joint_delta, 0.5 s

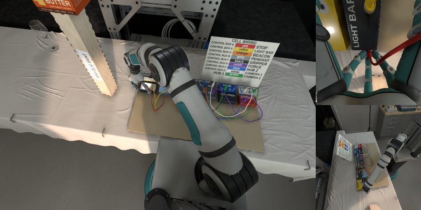R joints -41 61 71 -2 50 -84, 556 424 58, 0 -4 -100, -59 80 -3, 85, tips 0 -118 127, 112 -37 129, 11 9 149, -11 15 147, -9 -6 147. Torso joints 663. Base. Camera 6 200 869, 46 8 -88, 17 -99 0

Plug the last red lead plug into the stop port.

R500477508501516504485t500500500i500500500m490492495r500501501l511506493 B500500500
